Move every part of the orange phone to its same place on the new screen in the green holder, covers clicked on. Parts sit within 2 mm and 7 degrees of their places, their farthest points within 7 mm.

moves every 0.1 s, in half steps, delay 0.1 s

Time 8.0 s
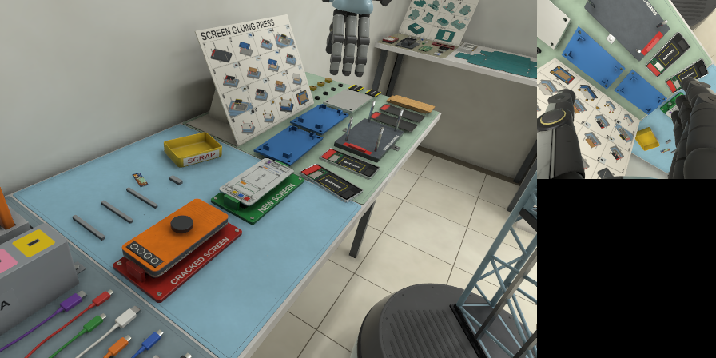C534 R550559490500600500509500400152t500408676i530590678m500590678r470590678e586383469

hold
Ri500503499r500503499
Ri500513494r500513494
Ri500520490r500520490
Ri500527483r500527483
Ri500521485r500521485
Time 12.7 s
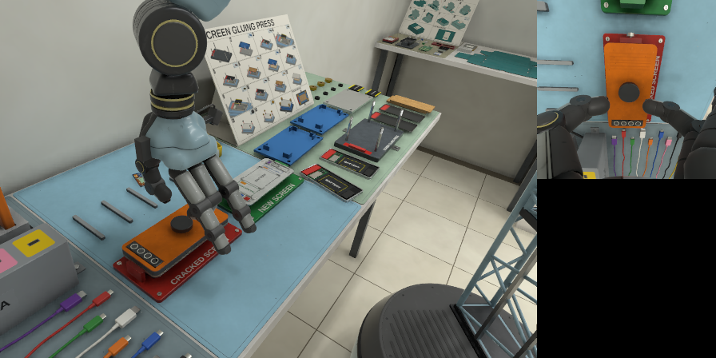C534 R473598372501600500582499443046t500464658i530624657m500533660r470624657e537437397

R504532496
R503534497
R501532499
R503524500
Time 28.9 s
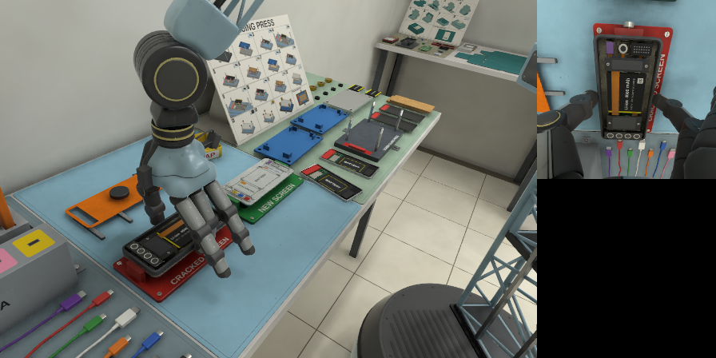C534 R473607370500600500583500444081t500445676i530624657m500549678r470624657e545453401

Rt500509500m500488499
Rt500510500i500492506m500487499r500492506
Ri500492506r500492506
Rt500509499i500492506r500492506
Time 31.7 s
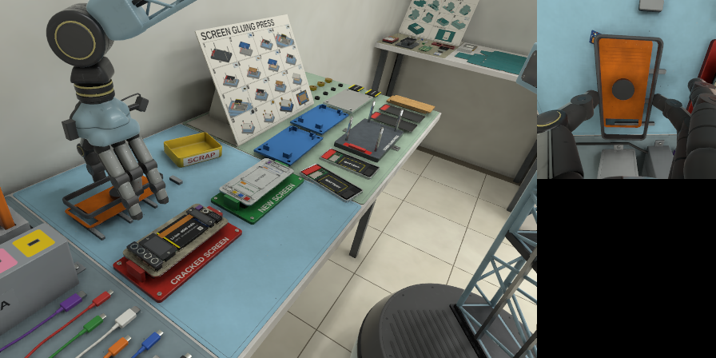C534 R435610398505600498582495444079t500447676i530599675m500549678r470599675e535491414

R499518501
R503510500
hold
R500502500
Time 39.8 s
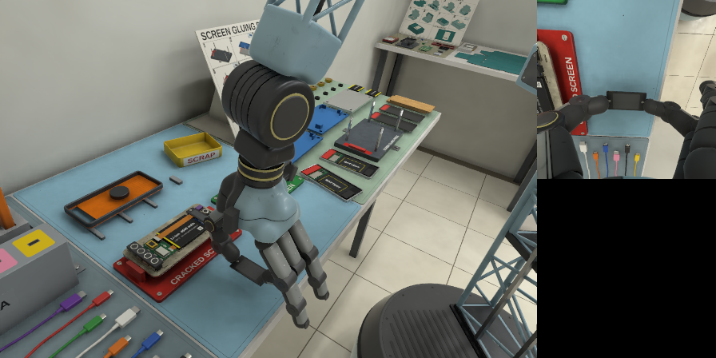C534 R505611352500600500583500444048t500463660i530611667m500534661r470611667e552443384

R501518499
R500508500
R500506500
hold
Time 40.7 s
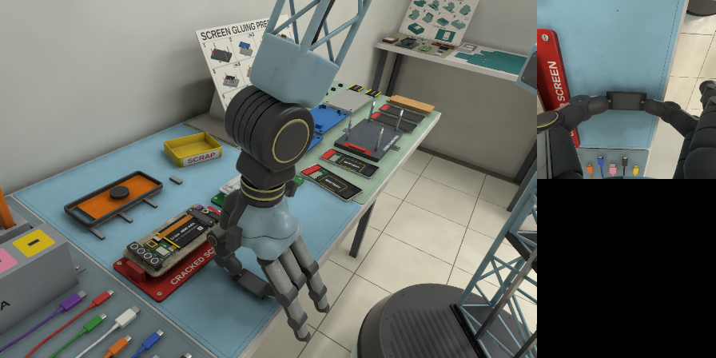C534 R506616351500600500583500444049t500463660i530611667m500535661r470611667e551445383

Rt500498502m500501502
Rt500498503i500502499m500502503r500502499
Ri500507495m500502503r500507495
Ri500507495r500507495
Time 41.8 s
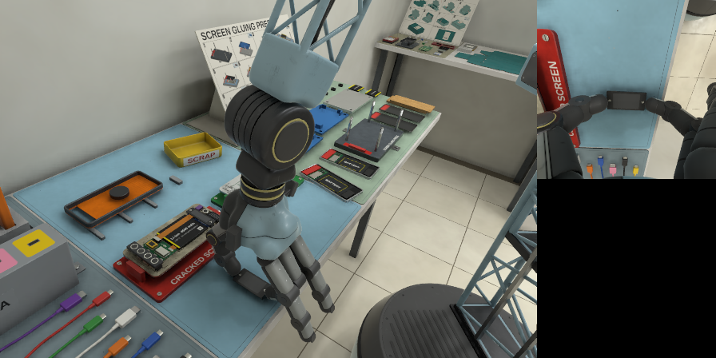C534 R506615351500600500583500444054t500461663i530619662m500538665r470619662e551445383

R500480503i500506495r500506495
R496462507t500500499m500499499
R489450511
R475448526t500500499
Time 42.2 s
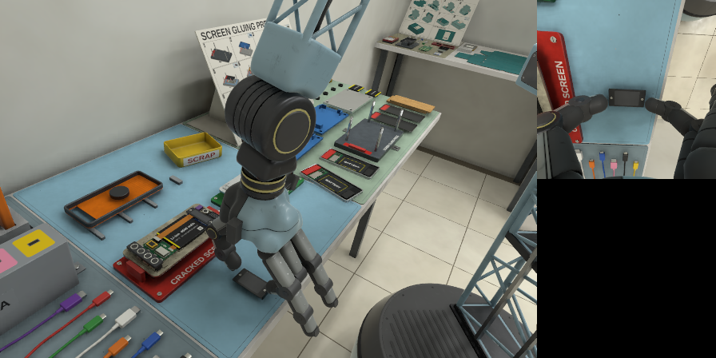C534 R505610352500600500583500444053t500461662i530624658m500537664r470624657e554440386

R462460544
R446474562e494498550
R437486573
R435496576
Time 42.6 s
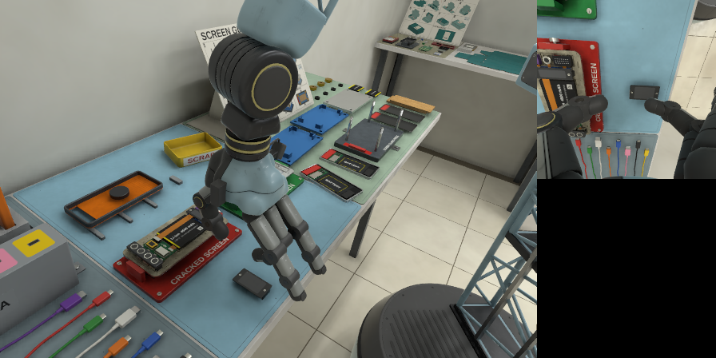C534 R496602362500600500583500444052t500461662i530625657m500536664r470625657e553439396

R435500576
R443502567
R454506553
R468516533
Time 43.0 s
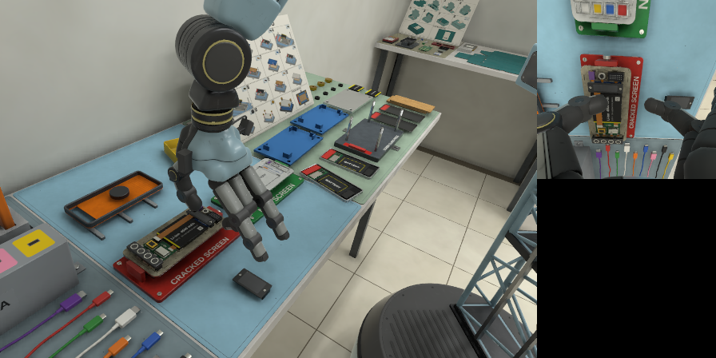C534 R484602377500600500583500444052t500461662i530625657m500536664r470625657e549444407

R483526520
R493522507
hold
hold
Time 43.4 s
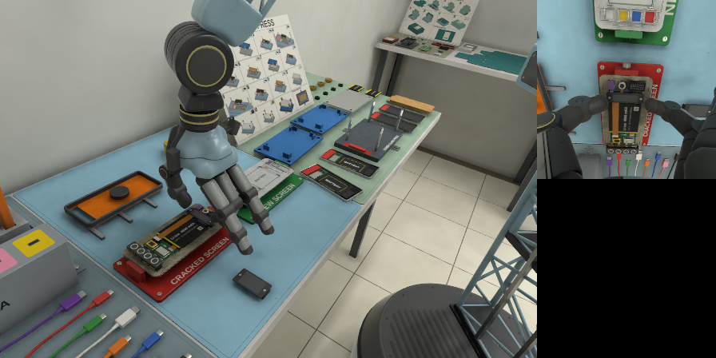C534 R480606381500600500583500444052t500461662i530625657m500536664r470625657e547448408

hold
R501500501
hold
R501504501
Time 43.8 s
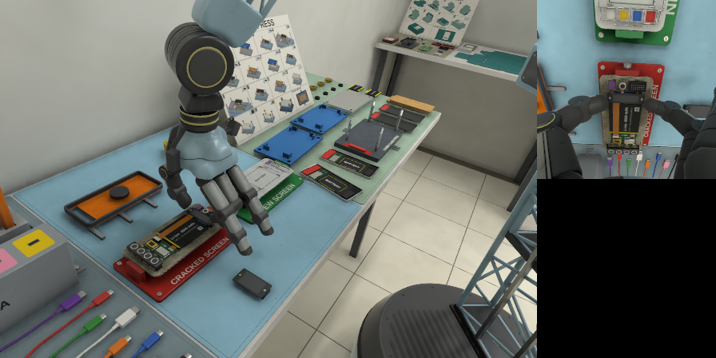C534 R480606381500600500583500444052t500461662i530625657m500536664r470625657e548448408

R501508501
R500508500
R500504500
R500502500
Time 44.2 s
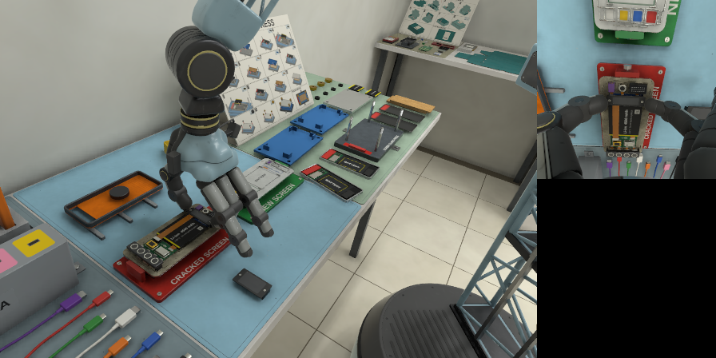C534 R480608381500600500583500444052t500461662i530625657m500536664r470625657e547448408

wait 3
Rt500503496m500497496
Rt500505496m500496496
Rm500496497
Rt500500501m500501500
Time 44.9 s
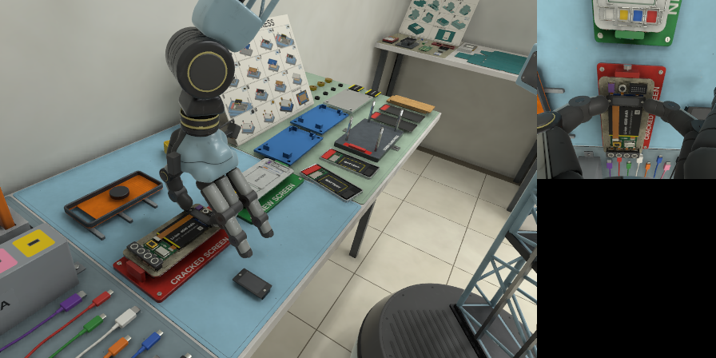C534 R480608381500600500583500444048t500463659i530625657m500534661r470625657e547449408

Rt500500502i500497503m500497499r500497503
Ri500494505r500494505
Rt500501500i500493506m500496498r500493506
Ri500492506r500492506
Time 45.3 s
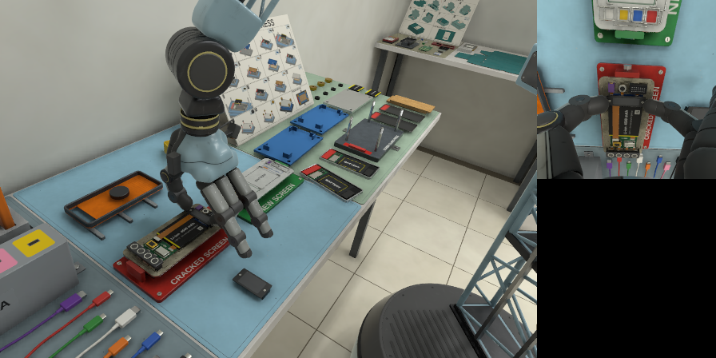C534 R480608381500600500583500444049t500462660i530621660m500534661r470621660e547449408

Rt500503498i500493506r500493506
Ri500494504m500497499r500494504
hold
R500498500i500500499r500500499
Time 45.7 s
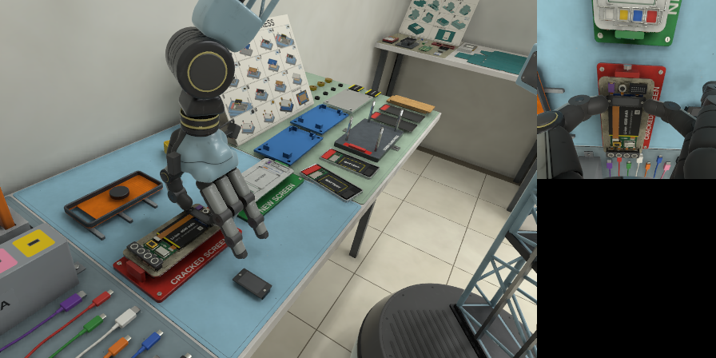C534 R480608381500600500583500444049t500462660i530612667m500534660r470612667e547449408

R500496500i500499501r500499501
R500490500
R500482500
R504476499
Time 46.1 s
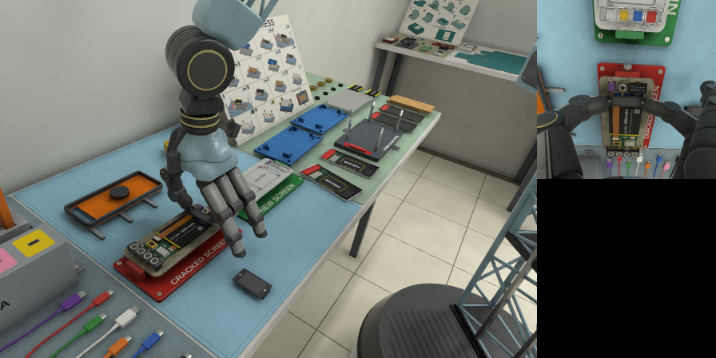C534 R480606381500600500583500444049t500462659i530611668m500534660r470611668e548447409

R510476496
R521480487
R538488475
R559498462
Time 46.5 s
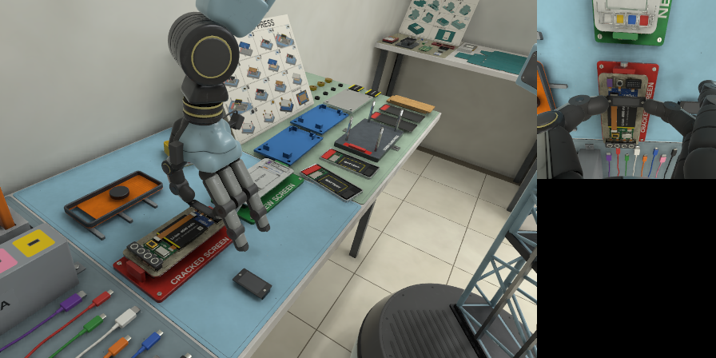C534 R483602379500600500583500444049t500462659i530611668m500534660r470611668e550442407

R574500452
R581502448
R584504448
R579514451e519480443
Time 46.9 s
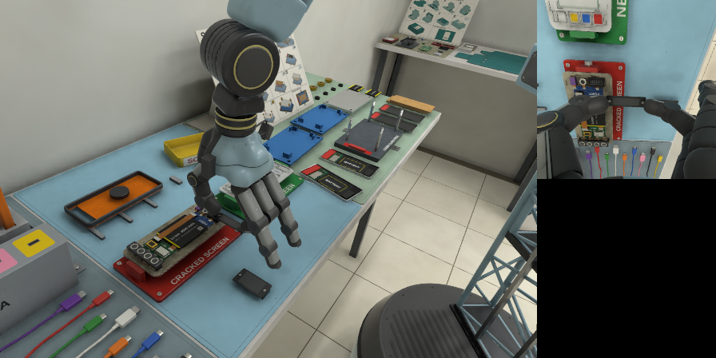C534 R499602369499600500583500444049t500462659i530611668m500534660r470611668e555436398

R567524459
R549536470
R531550483
R514550491
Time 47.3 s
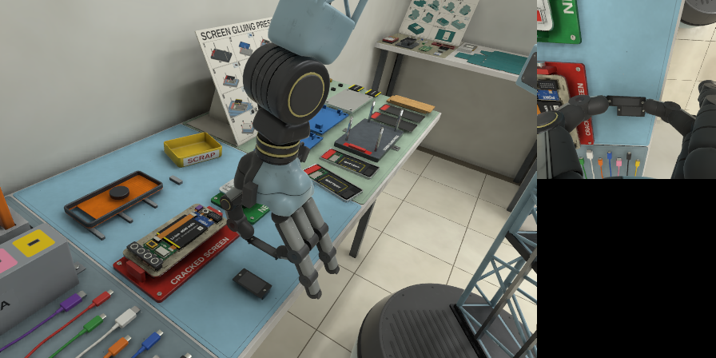C534 R511608361500600500583500444049t500462659i530611668m500534660r470611668e555437388

R506534497
R500518500
R499508501
R500506500
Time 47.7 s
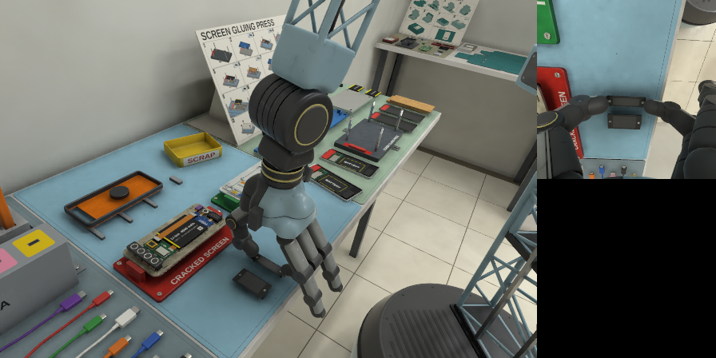C534 R512615361500600500583500444049t500462659i530611668m500534660r470611668e553441387

hold
hold
hold
Rt500501499m500498500
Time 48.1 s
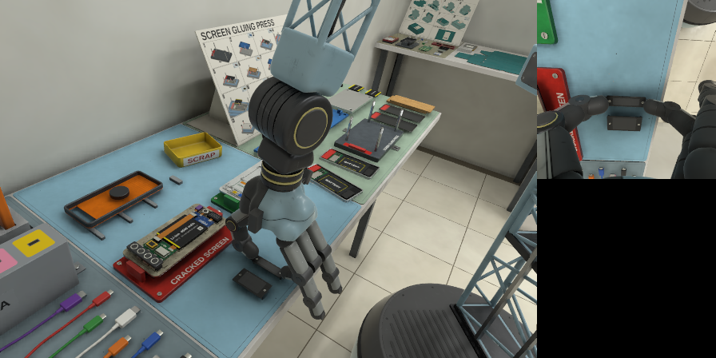C534 R512615361500600500583500444049t500462659i530611668m500534660r470611668e553441387

Rt500501500m500499500
Rt500499501m500501501
Rt500498502m500501502
Rt500498503i500502499m500502504r500502499
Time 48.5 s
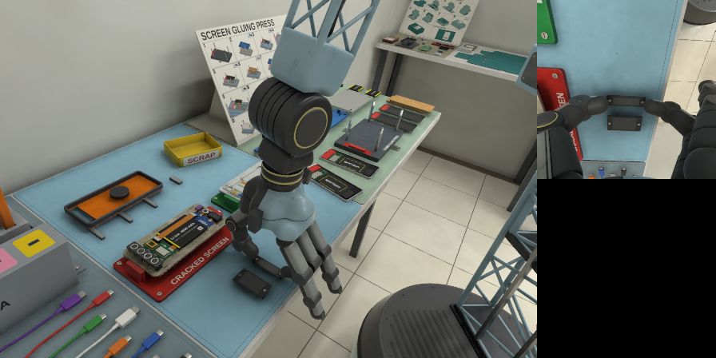C534 R512615361500600500583500444051t500461661i530611668m500536662r470611668e553441387

Ri500508494m500502503r500508494
Ri500510492r500510492
Ri500509493r500509493
Ri500507494r500507494
hold
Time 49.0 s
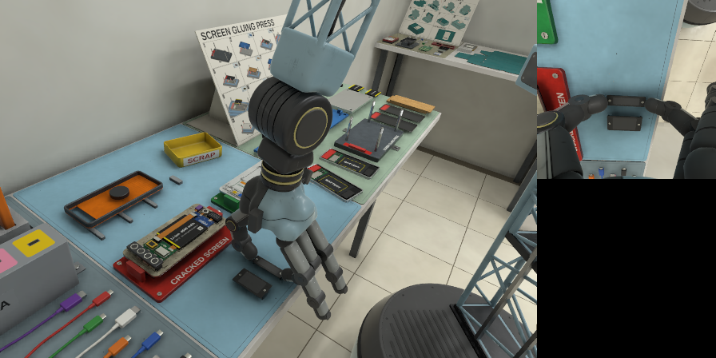C534 R512615361500600500583500444054t500460663i530621660m500537664r470621660e553441387

hold
R500490500
R499480501t500502497i500501499m500498497r500501499
R493462502t500505495m500495496
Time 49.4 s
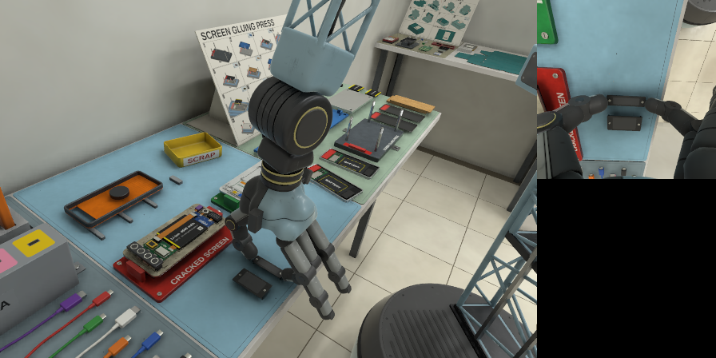C534 R512614361500600500583500444053t500461663i530624658m500537664r470624658e553440387

R484448502t500508496m500492497
R465448502t500510497m500490498
R445460505t500508499m500490499
R421476507500500497500m500489499
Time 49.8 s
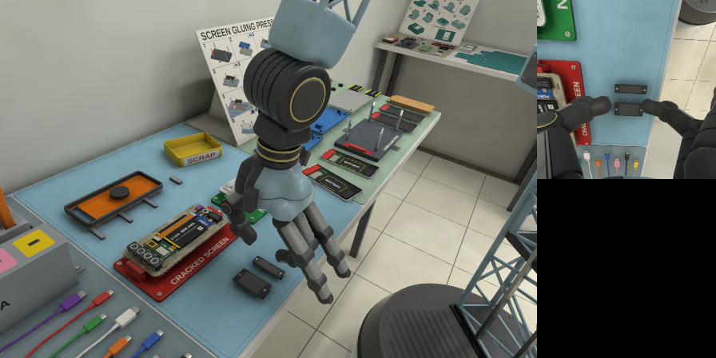C534 R507604361500600500583500444035t500470657i530625657m500528660r470625657e556435392

R408488508t500505501m500489500
R401496510499500499500t500508501m500495500
R401500510t500506500m500499500e471548519
R403500508t500501499i500498502m500495498r500498502e470552513
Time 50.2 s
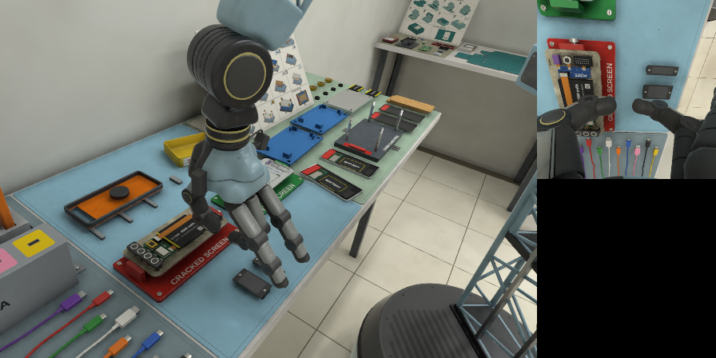C534 R488602363502600500583498444018t500476658i530625657m500518660r470625657e550444398

R404502507499500501500t500499499i500501500m500498500r500501500e470556510
R417506508t500502500e473554507
R434512508500500500500t500505500e476552505
R458524503500500500500t500502499m500498499e480546497
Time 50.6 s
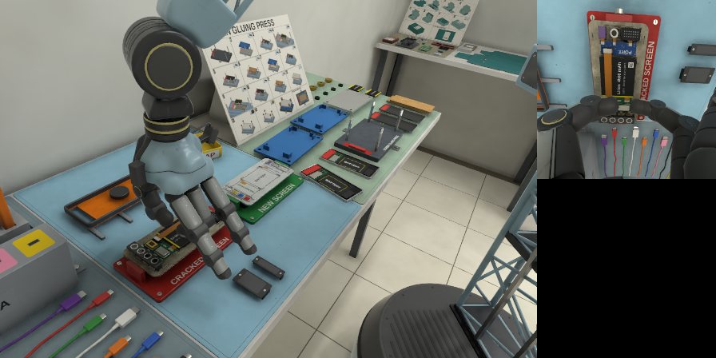C534 R469603365502600499583498444014t500478658i530625657m500515660r470625657e544456400

R475530500t500505498i500498502m500491496r500498502
R489522500t500501500i500500499m500500501r500500499
Rt500502500i500500499m500499500r500500499
Rt500501501i500503497m500505502r500503497
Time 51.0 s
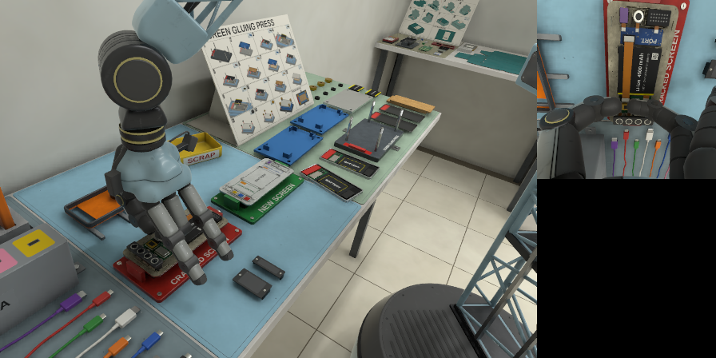C534 R464607365503600499583497444007t500482657i530622659m500512659r470622659e542461399

hold
R500502500i500505496r500505496
R500504500i500505496r500505496
R501506499i500502498r500502498
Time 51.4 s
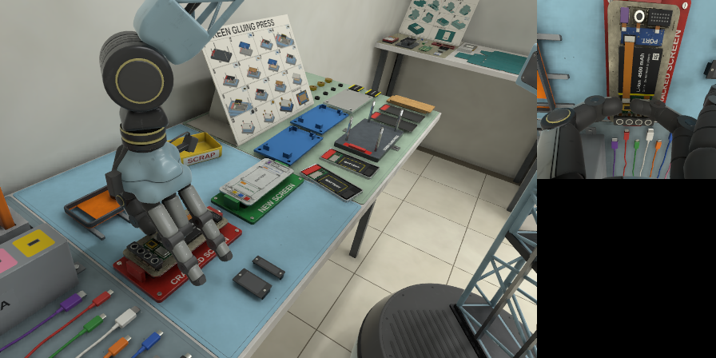C534 R465608365502600499583498444010t500482658i530624658m500515660r470624658e542461399

R501508499
R501506501i500501499r500501499
hold
hold
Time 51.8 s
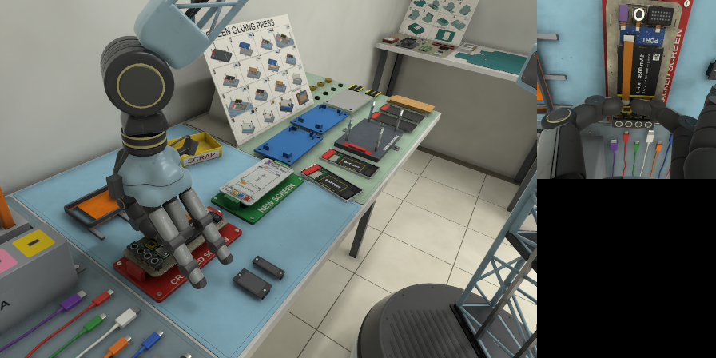C534 R465609365502600499583498444010t500482658i530623659m500515660r470623659e542462399

hold
Rt500502500i500502498m500499500r500502498
Rt500505500m500495500
R500500500
Rt500501500i500502498m500495500r500502498
Ri500501499m500498499r500501499
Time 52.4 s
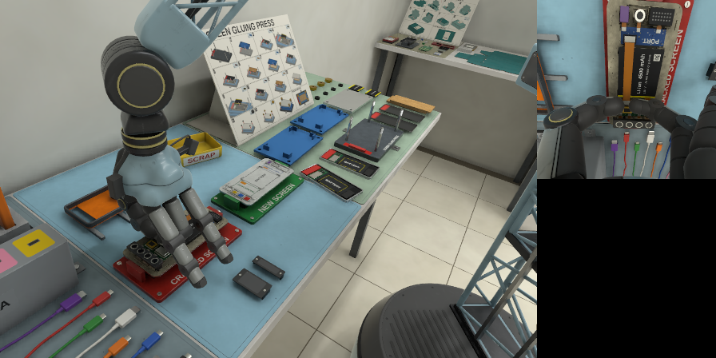C534 R465609365502600499583498444005t500485659i530623659m500513661r470623659e542462399

Ri500500499r500500499
Ri500499500m500499498r500499500
Rt500501499
hold
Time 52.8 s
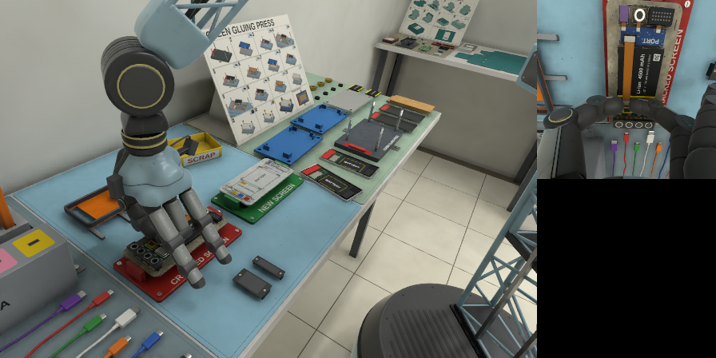C534 R465609365502600499583498444006t500484658i530617663m500513660r470617663e541462399

hold
R500498500i500504497m500498499r500504497
R500496500t500502499i500503498m500497499r500503498
R500494500i500502498r500502498
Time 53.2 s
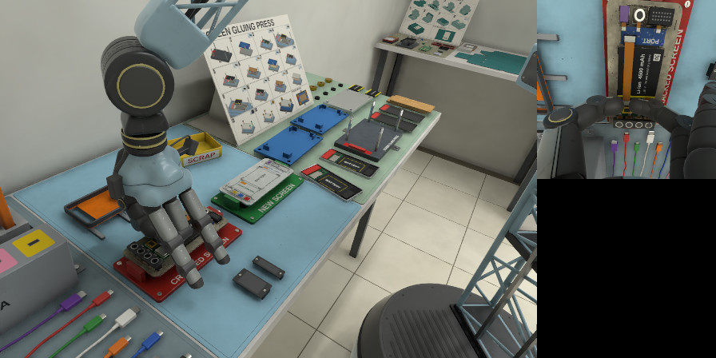C534 R465609365502600499583498444006t500484658i530618663m500513660r470618663e542462399

R500494500
Ri500499501r500499501
Ri500495503r500495503
hold
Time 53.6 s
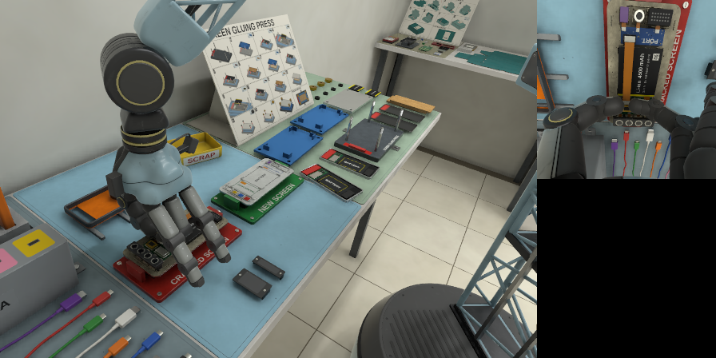C534 R465608365502600499583498444006t500484658i530616664m500513660r470616664e542461399

Ri500498502r500498502
R503496500i500497502m500496498r500497502
R507482501t500503498i500496503r500496503
R516470507i500500499r500500499
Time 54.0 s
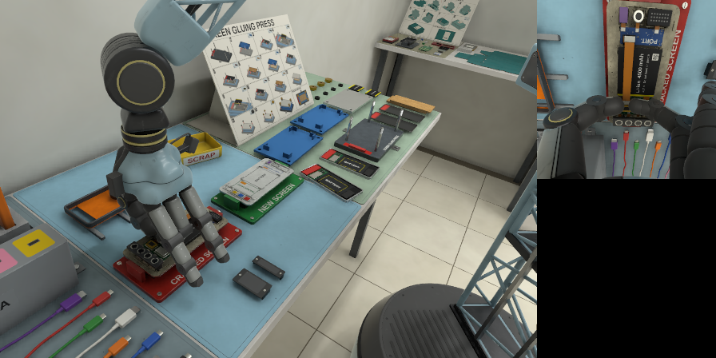C534 R465607365502600499583498444006t500484658i530609670m500513660r470609670e542460400

R534468514i500506496r500506496
R554478519i500507495r500507495
R574488524
R588496530
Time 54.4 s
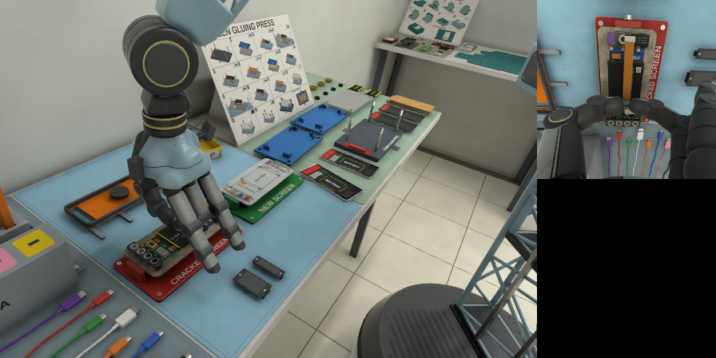C534 R478602369502600499583498444006t500484658i530611668m500513660r470611668e547449402

R595498534
R597500535
R595500534499500499500
R595500534
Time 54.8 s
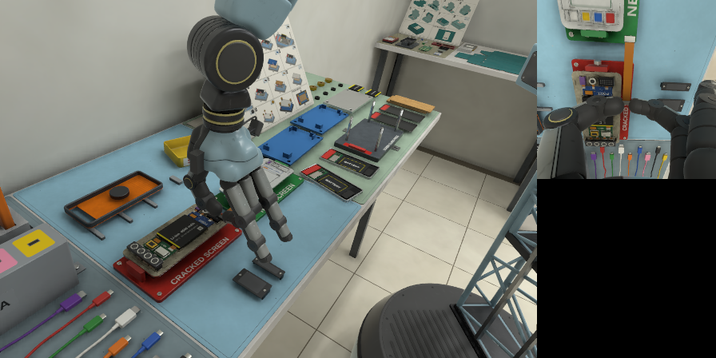C534 R496602376501600499583498444006t500484658i530611668m500513660r470611668e553438406

R595498534
R597500533
R597506533
R592514534e518476493
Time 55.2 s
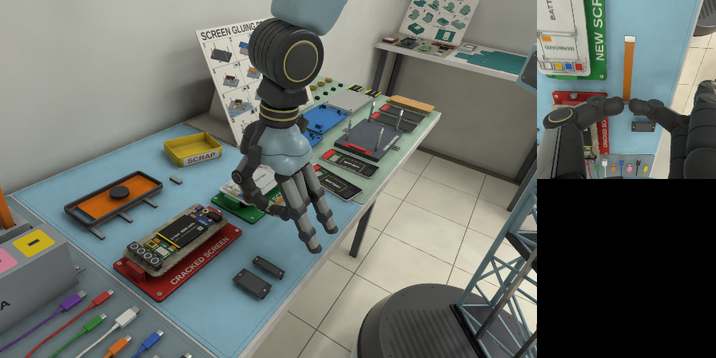C534 R516602383501600498583498444006t500484658i530611668m500513660r470611668e559429408

R581526529
R565536522
R543550516
R523558508
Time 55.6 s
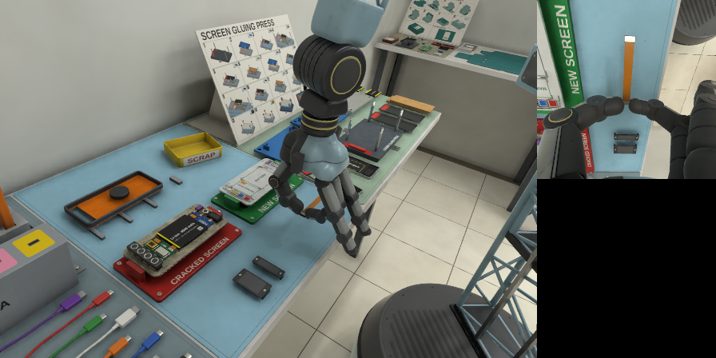C534 R530610388502600498583498444006t500484658i530611668m500513660r470611668e558430405

R510546504
R503528500
R501512501
R500508500
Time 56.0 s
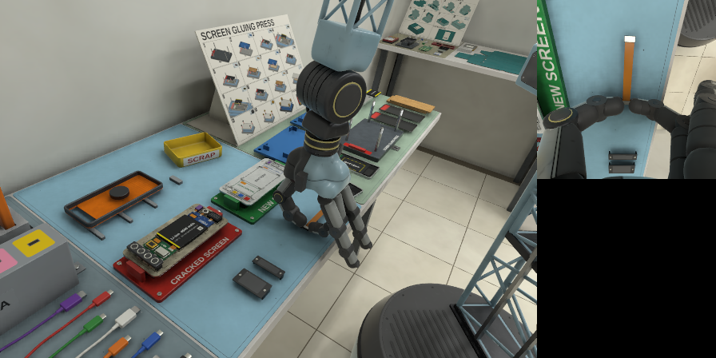C534 R531617388502600498583497444006t500484658i530611668m500513660r470611668e554436403

hold
hold
hold
Rt500501499i500502499m500498499r500502499
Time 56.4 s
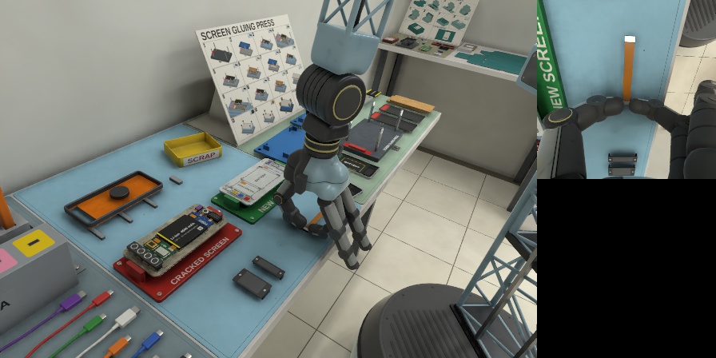C534 R531617388502600498583497444006t500484658i530611668m500513660r470611668e554436402

Rt500500499i500501500m500499500r500501500
Rt500499500m500501500
Rt500499500
Rt500498500m500502500
Ri500507494m500502500r500507494
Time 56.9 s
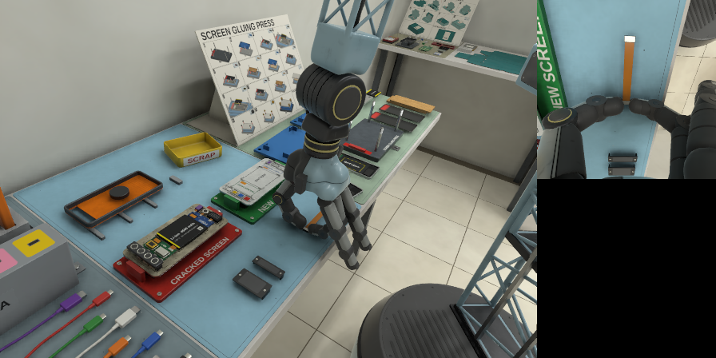C534 R531617388502600498583497444008t500483658i530610669m500514660r470610669e554436402

Ri500511491r500511491
Ri500509493r500509493
hold
Ri500505496r500505496
Ri500505496r500505496
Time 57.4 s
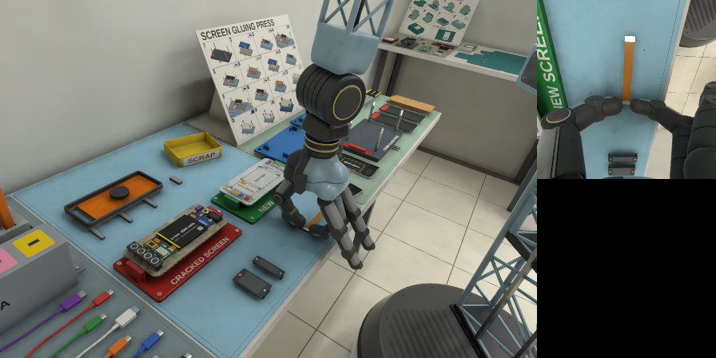C534 R531617388502600498583497444010t500482658i530618663m500515660r470618663e554436402

Ri500505496r500505496
Ri500505495r500505495
R500494500
R500486500
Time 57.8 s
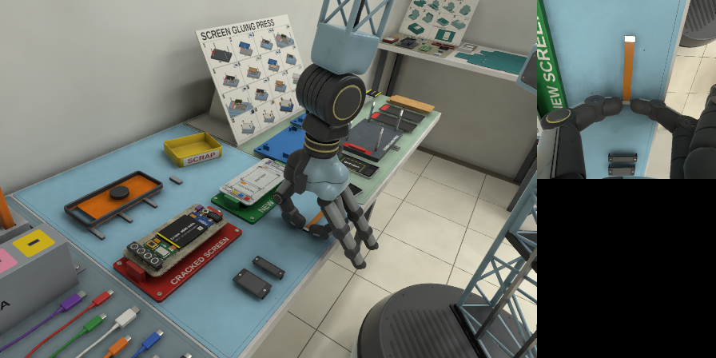C534 R531617388502600498583497444010t500482658i530623659m500516660r470623658e554436403

R497470500t500497500m500503500r500501499
R490452499t500493500m500507500
R476442493t500490500m500510500
R456448488t500488501m500511500
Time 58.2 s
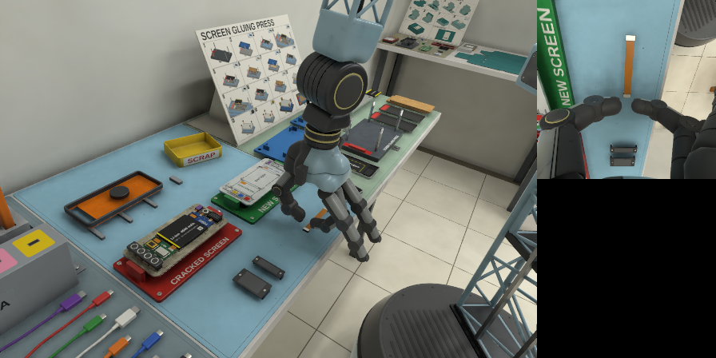C534 R529610388502600498583498444018t500478658i530625657m500520660r470625657e559429406

R435462481t500488502m500511500
R415476476t500488502m500511502
R405486472501500501500t500491502
R402494472m500505502e477532486
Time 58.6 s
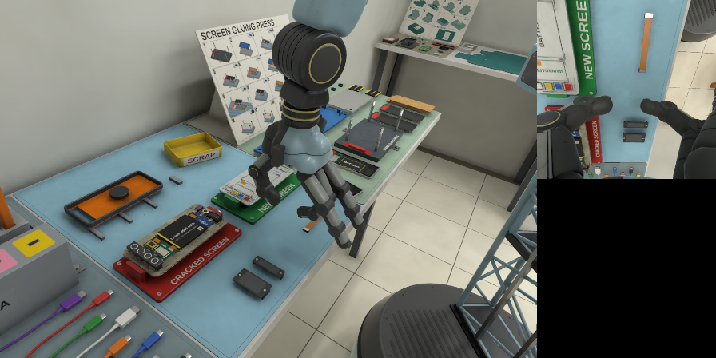C534 R515602384502600499583497444045t500465659i530625657m500533662r470625657e558431408

R403498470
R405500472t500499501
R403502473
R402502472500500503500
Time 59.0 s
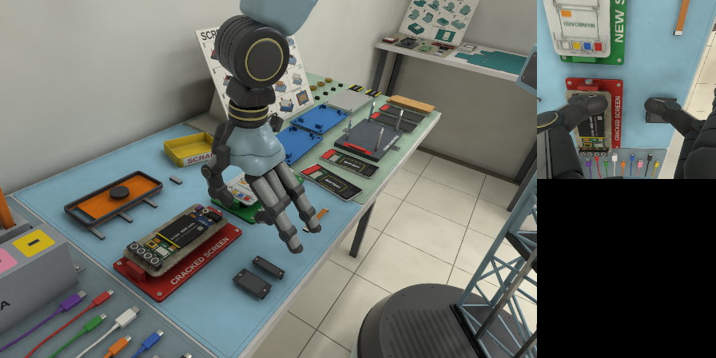C534 R494602378502600499583498444052t500461661i530625657m500536663r470625657e552440406

R410504472
R426508478
R446518487
R466528492
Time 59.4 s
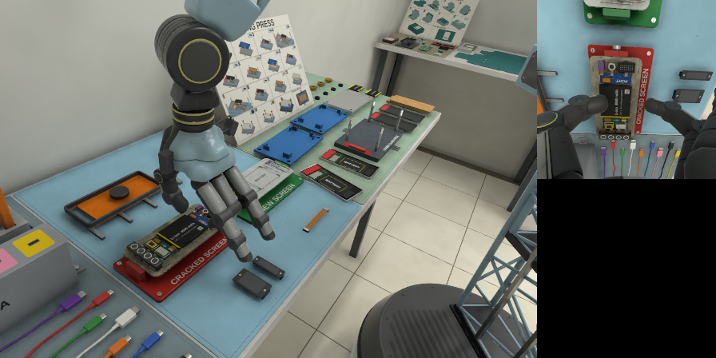C534 R477603372502600499583498444052t500461661i530625657m500536663r470625657e546450405

R483528495500500503500
hold
R500502500
hold
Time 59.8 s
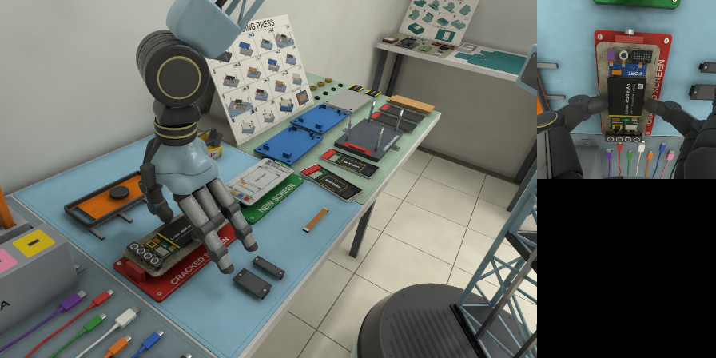C534 R474607371501600499583499444052t500461661i530625657m500536663r470625657e545454404

hold
R500504500
R500508500
R500508500
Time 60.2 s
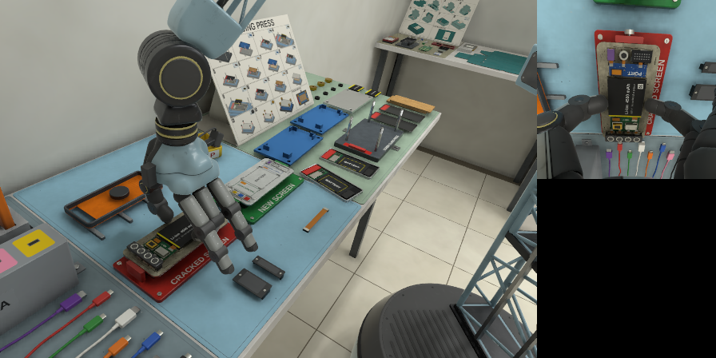C534 R474608371501600499583499444052t500461661i530625657m500536663r470625657e545454404

R500506500
hold
hold
hold
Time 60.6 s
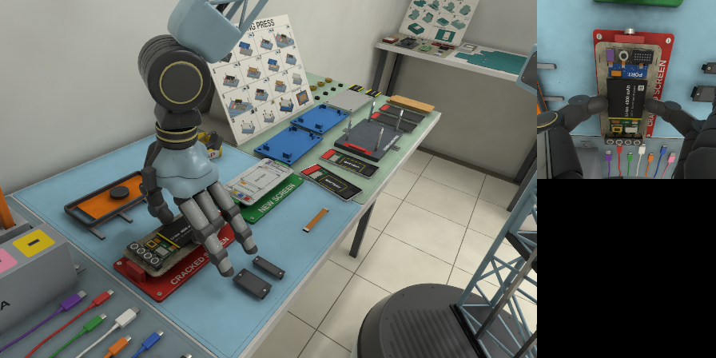C534 R474609371501600499583499444052t500461661i530625657m500536663r470625657e544455403

Rt500504497m500496497
Rt500506497m500495497
hold
Rt500500499m500499500
Rt500499501i500498502m500496499r500499502
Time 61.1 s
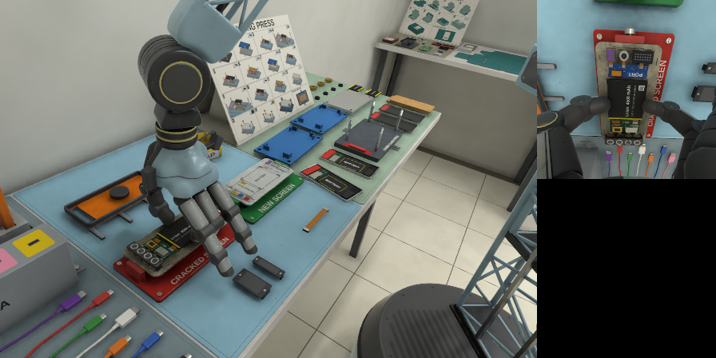C534 R474609371501600499583499444046t500464659i530625657m500534661r470625657e544455403

Rt500501501i500495505m500494498r500494505
Ri500493506r500493506
Rt500503498i500492506r500491508
Ri500492506r500495503
